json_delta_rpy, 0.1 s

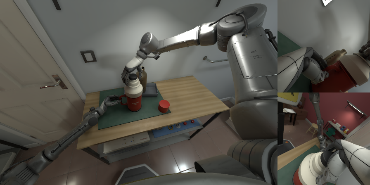R 601 -76 1126, -1 1 -100, -31 95 2, 82, tips 11 3 134, 25 101 136, 7 101 136, -12 95 132. L 601 35 964, 1 -100 0, -100 -1 0, 8, tips 16 -37 133, 26 -60 135, 6 -61 135, -11 -61 131. Base. Head -11 46. Camera 136 -17 1498, 68 -14 -72, -19 -98 0

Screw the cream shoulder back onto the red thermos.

{"right": {"position": {"x": 0.4, "y": -0.4, "z": 0.1}, "rotation": {"roll": 0.2, "pitch": -0.5, "yaw": 10.7}, "grip": 0.84, "thumb": {"thumb_x": 0.1, "thumb_y": 1.3, "thumb_z": -0.4}, "index": {"index_x": -0.7, "index_y": -1.7, "index_z": 0.0}, "middle": {"middle_x": -1.0, "middle_y": -1.0, "middle_z": 0.0}}, "left": {"position": {"x": 0.1, "y": 0.4, "z": -0.1}, "grip": 0.00, "thumb": {"thumb_x": 0.0, "thumb_y": 0.0, "thumb_z": 1.0}, "index": {"index_x": 0.5, "index_y": -0.9, "index_z": 1.0}}}
